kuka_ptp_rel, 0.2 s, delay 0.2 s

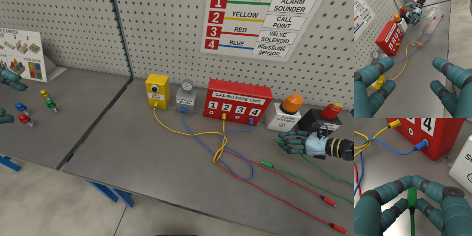R joints -25 59 22 94 108 -53 29, 472 -430 947, 62 50 -60, 61 -79 -3, 0, tips 19 -5 129, 19 4 130, -19 11 130, -19 -14 130. L joints 18 57 36 112 -50 107 -145, 340 306 1280, 18 -87 -46, -93 0 -36, 51, tips 19 33 131, 19 -33 131, -19 -33 131, -19 33 131. Torso joints 758. Base. Head 0 48. Camera 131 0 1457, 67 0 -74, 0 -100 0

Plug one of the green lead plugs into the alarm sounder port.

R: PTP_REL {A1 -4.31, A2 -0.39, A3 2.13, A4 4.85, A5 -12.18, A6 5.51, A7 15.68}
L: GRIP(50.8)
